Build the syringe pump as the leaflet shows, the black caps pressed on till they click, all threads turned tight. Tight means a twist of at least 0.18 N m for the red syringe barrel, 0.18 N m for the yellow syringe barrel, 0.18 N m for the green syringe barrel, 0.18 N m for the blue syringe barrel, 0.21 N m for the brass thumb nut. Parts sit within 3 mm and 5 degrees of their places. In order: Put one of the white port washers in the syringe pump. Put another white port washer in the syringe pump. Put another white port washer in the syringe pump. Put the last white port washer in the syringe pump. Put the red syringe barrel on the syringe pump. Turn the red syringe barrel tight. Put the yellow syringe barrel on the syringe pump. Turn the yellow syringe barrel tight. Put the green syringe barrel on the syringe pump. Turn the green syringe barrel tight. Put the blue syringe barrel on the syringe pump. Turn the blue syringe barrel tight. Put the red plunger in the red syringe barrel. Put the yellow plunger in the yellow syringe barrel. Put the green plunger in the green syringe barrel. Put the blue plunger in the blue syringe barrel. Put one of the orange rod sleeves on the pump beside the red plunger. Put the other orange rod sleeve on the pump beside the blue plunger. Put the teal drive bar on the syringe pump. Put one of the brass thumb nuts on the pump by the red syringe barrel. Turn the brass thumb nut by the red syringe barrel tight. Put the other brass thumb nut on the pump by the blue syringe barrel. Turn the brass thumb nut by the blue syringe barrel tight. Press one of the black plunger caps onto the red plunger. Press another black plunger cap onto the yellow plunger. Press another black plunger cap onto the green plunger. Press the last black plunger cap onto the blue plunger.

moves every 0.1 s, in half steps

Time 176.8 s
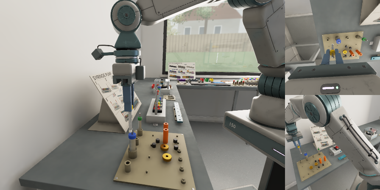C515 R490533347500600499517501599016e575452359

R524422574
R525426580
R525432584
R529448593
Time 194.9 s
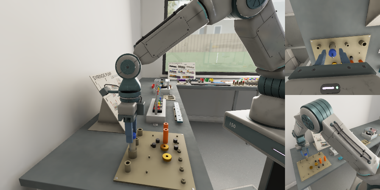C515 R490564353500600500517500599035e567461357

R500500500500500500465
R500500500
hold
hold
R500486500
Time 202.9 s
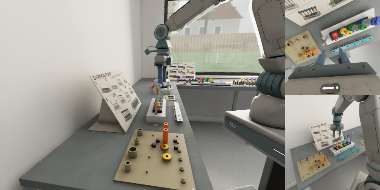C515 R525531424500600500547500588044e596436384

R497550401500518500500
R498564408498516499500e486508463
R497572412498516499500
R497576414500514500500
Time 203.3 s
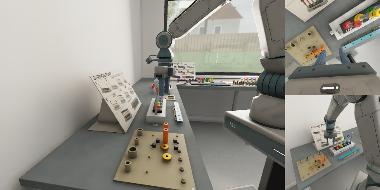C515 R524543404500600500558500582044e594437377

R497576417500514500500
R499574422500514500500
R498570433500512500500
R498554453500508500500
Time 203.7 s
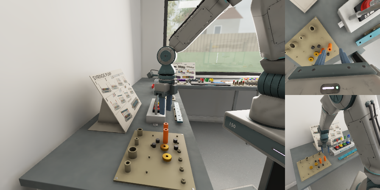C515 R524558388500600500565500576044e588441369

R499534477
R499516493
R501504498
hold
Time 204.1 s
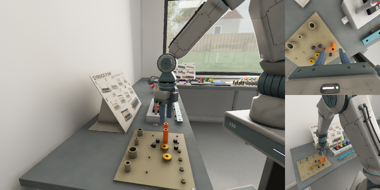C515 R524563385500600500566500575044e585443368

hold
R499510502
R499520502
R500530500
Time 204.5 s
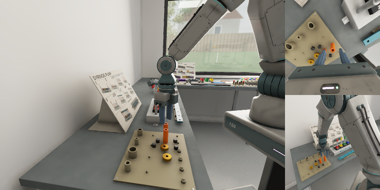C515 R524565385500600500566500575044e584444368

R502532501
R502528501
R500520500
R500510500
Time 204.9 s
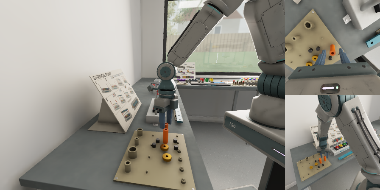C515 R524571385500600500566500575044e580446367

R500504500
hold
R500500500500502500460
R500498500500500500460
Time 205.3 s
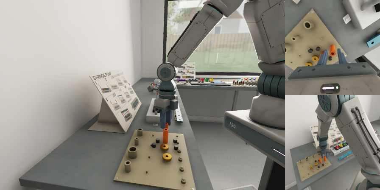C515 R524571385500600500567500575019e580446367

R500498500500500500468
hold
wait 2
R500488500
R500470500
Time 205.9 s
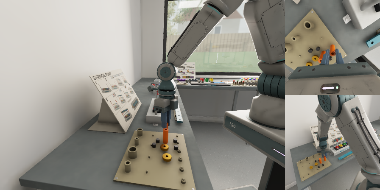C515 R524570385500600500566500575019e581446367

R500440500
R500416500
R499398502
R500392509500496500500
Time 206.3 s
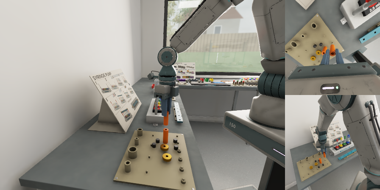C515 R524554385500600500566500575019e590440369

R496392525500488500500
R492398544500480500500
R489408562500474500500
R488416573500468500500
